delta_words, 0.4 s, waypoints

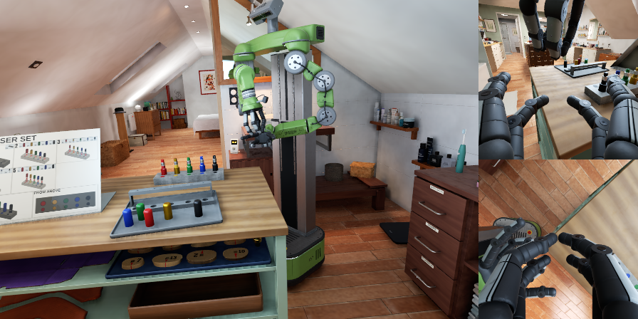R 70 186 1181, 18 97 -14, -62 0 -78, 0, tips 18 -8 146, 18 8 147, -18 20 147, -18 -20 147. L 74 244 1235, -32 0 -95, -95 1 32, 126, tips 18 76 146, 18 -74 147, -18 -22 147, -18 22 147. Base. Camera 369, -2 25 97, 100 7 0

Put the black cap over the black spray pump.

R right 5 near 2 tipaway 0t500500500i500500500m500500501r500500500 L right 5 near 2 tipaway 0i500500500m500500500r500501500 B496563434
